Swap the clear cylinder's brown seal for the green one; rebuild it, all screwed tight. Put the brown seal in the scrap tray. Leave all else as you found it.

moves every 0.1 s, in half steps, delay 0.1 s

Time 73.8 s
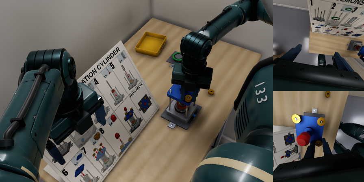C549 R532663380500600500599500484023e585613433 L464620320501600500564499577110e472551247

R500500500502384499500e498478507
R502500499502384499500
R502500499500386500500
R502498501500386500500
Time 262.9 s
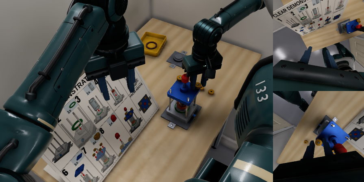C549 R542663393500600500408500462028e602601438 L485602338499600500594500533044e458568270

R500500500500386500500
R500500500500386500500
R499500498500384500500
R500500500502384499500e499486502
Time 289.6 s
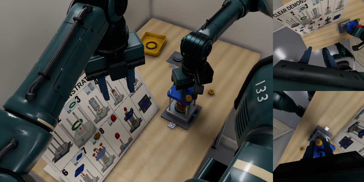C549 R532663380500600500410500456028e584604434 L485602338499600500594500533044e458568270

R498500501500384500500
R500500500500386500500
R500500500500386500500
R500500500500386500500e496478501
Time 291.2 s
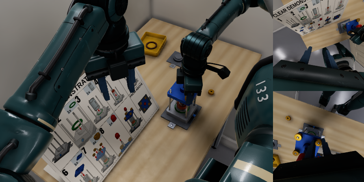C549 R532663379500600500481500402022e583601435 L485602338499600500594500533044e458568270

R499500502498616501500
R499500502501616502500
R501500504501616502500
R501500504501614502500
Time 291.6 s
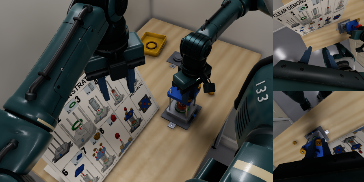C549 R532663379500600500408500462022e584605434 L485602338499600500594500533044e458568270

R501500504500614500500
R501500504500616500500e504512499
R501500504500616500500
R503500503500616500500
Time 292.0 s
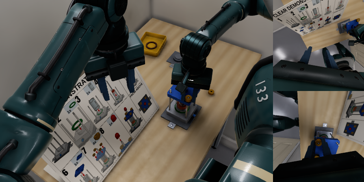C549 R532663379500600500407500537022e584608434 L485602338499600500594500533044e458568270

R503500503500616500500
R503500503500614500500
R503500503500614500500
R503500503500616500500e505514497
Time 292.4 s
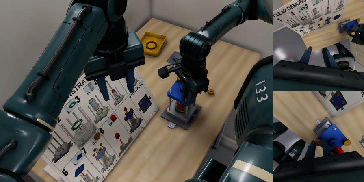C549 R532663379500600500469500595022e585612433 L485602338499600500594500533044e458568270

R505500503500616500500
R505500503500616500500
R504500501500614500500
R504500501498614501500
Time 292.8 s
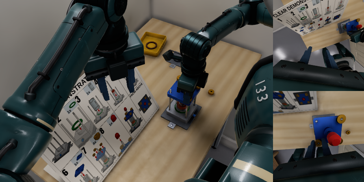C549 R532663380500600500554500584022e586616432 L485602338499600500594500533044e458568270

R502500501498614501500e505518495
R502500501500616500500
R502500501500616500500
R502500501498606501500
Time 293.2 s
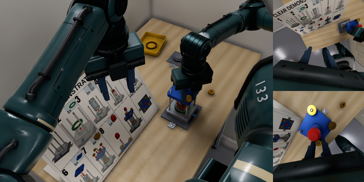C549 R532663380500600500600500501022e586622429 L485602338499600500594500533044e458568270

R502500501500566500500
hold
R501500502500504500500
hold
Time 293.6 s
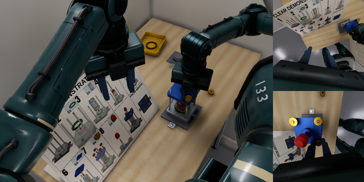C549 R532663380500600500592500461022e587624429 L485602338499600500594500533044e458568270

R501500502500492500514
R501500502500450500506
R500500500500406500500e497474511
R499500498502388499500
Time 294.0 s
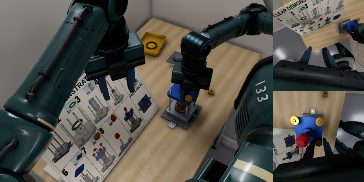C549 R532663380500600499599500486028e587622430 L485602338499600500594500533044e458568270

R499500498500384500500
R500500500500384500500
R502500501500386500500
R500498500500386500500
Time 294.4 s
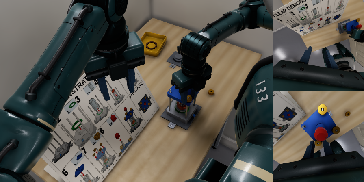C549 R532663380500600500574500567028e586617431 L485602338499600500594500533044e458568270

R499500498500384500500e496474507
R500500500502384499500
R500500500502386499500
R500500500500386500500
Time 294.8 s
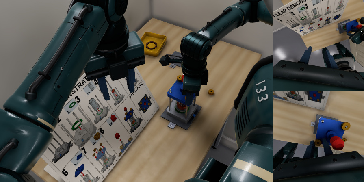C549 R532663380500600500506500600028e585613433 L485602338499600500594500533044e458568270

R500500500500384500500
R500500500500384500500
R500498500502386499500
R500498500502386499500e493474504
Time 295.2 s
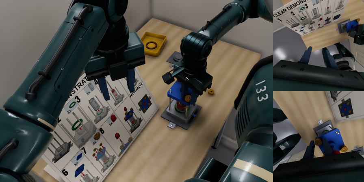C549 R532663380500600500427500568028e585610433 L485602338499600500594500533044e458568270

R500500500502386499500
R500500500500386500500
R500500500499384498500
R500500500502384499500
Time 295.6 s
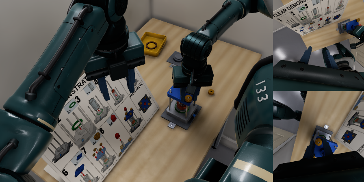C549 R532663380500600500401500487028e584605434 L485602338499600500594500533044e458568270

R500500500500386500500
R500500500500386500500
R500500500500386500500e496482501
R500500500500384500500
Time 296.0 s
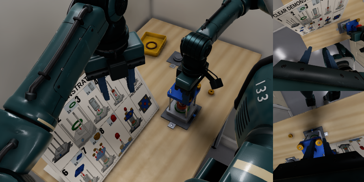C549 R532663380500600500447500415028e584603435 L485602338499600500594500533044e458568270

R498500501500384500500
R500500500502386499500
R500500500502394499500
R500500500500434500500
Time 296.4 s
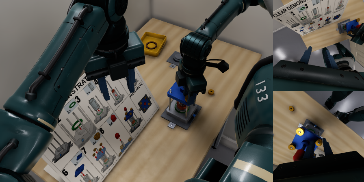C549 R532663380500600500541500409028e583599435 L485602338499600500594500533044e458568270

R500500500500476500500
hold
hold
R500500500498550501472e502502499
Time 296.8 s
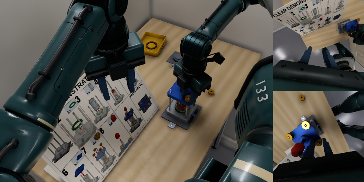C549 R532663380500600500558500419028e583598435 L485602338499600500594500533044e458568270

R500500500498600501500
R500500500500614500500
R498500501500614500500
R499500502500616500500
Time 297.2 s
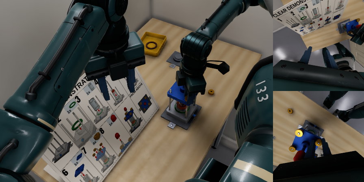C549 R532663379500600500493500400022e583601435 L485602338499600500594500533044e458568270

R499500502500616500500e502508499
R499500502501616502500
R499500502501616502500
R501500504500614500500
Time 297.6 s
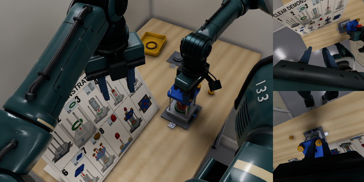C549 R532663379500600500418500443022e583604434 L485602338499600500594500533044e458568270

R501500504500614500500
R501500504501616502500
R501500504501616502500
R501500504500616500500e504512499
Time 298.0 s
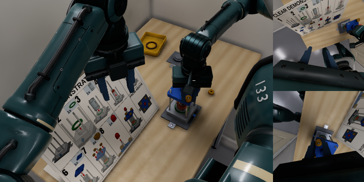C549 R532663379500600500401500516022e584607434 L485602338499600500594500533044e458568270

R503500503500616500500
R503500503500616500500
R503500503500614500500
R503500503500614500500
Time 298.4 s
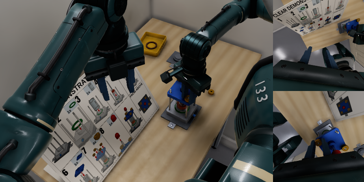C549 R532663379500600500450500586022e584611433 L485602338499600500594500533044e458568270

R503500503500616500500
R503500503500616500500e505514497
R504500501500614500500
R504500501498614501500
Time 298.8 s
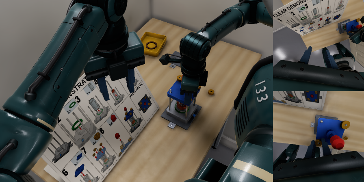C549 R532663379500600500534500594022e585615432 L485602338499600500594500533044e458568270

R504500501498616501500
R502500501500616500500
R502500501500614500500
R502500501498614501500e507518494
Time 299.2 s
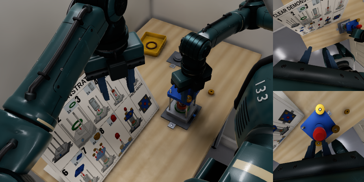C549 R532663380500600500594500533022e586620430 L485602338499600500594500533044e458568270

R502500501498608501500
R502500501500568500500
hold
hold
